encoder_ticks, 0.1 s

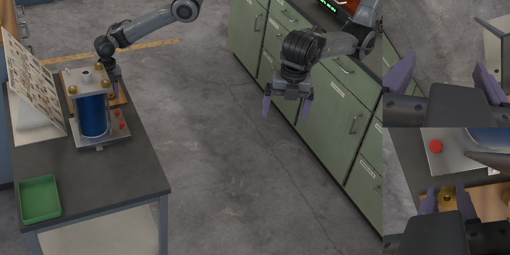R joints -5 18 92 45 -31 -65 -91, 64 -663 77, 16 8 -98, 46 -89 0, 31. L joints 24 -12 -38 89 12 -115 28, 461 -55 404, 0 0 -100, 0 -100 0, 94. Torso joints 658. Base. Camera 1428 -233 1191, -74 -6 -67, -11 99 4
1996,2254,3095,2559,1691,1308,1009,31,2316,1908,1620,3055,2186,739,2367,94,658,0,0,2048

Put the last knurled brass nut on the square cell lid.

2008,2218,3123,2668,1640,1237,1046,22,2316,1908,1620,3055,2186,739,2367,94,659,0,0,2048
